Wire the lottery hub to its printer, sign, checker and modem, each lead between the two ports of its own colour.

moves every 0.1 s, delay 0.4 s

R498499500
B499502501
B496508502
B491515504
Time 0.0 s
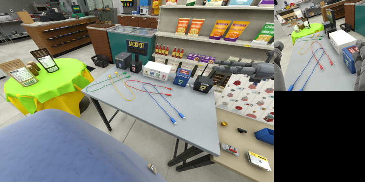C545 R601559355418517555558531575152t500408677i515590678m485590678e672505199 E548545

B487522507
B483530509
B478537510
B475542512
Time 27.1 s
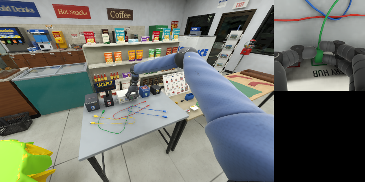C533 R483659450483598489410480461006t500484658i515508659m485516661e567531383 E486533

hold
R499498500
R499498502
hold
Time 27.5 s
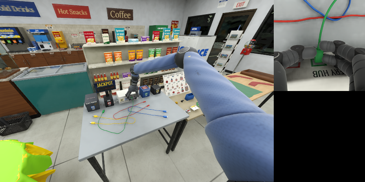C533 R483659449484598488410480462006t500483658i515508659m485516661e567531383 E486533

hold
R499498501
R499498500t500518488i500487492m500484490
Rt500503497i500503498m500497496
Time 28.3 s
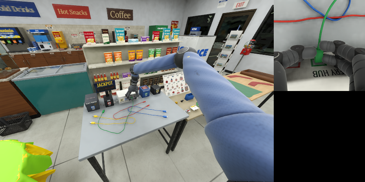C533 R483659450484598488410480462006t500483658i515509659m485516661e566531383 E486533

R504477493502506500500t500499500i500501500m500504500
R511475490505511500500m500501500
R517477487508515500500t500501500m500499500e541488490
R521481486509518501500m500498500
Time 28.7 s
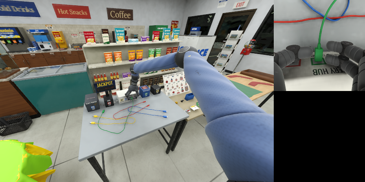C533 R484656449484598488409480463028t500474659i515524660m485524660e569529382 E486533

R524487486508520502500m500498500
R526493488507521502500
R526496489506522501500
R525498489504522501500e529504490
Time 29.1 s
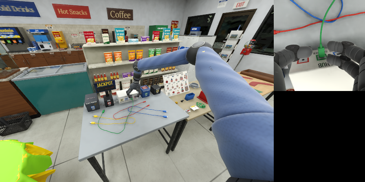C533 R489648446482598500404483478027t500475659i515524660m485525660e581525379 E486533

R525499489502522501500e525504491
R525500490499522500500e520505493
R525501491497522500500e515506495
R525504491496522499500e510506497
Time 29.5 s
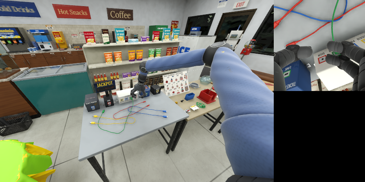C533 R502645441483597517403481512026t500475659i515524660m485524660e603524373 E486533

R524507491494522498500e505506499
R521511492492521498500
R519516493490520497500
R515519494490518497500
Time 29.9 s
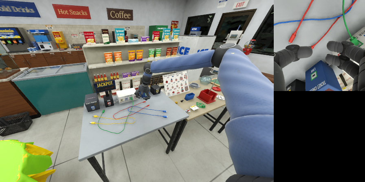C533 R512646438488597520410481540026t500475659i515524660m485524660e610526370 E486533

R511521496491517497500
R508521496492514497500
R505518496493511497500e484512509
R504513497496506498500
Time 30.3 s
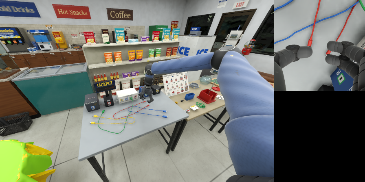C533 R522653435496600508429492570026t500475659i515524660m485524660e610530371 E486533

R503509498499503499500
R501504498
hold
hold
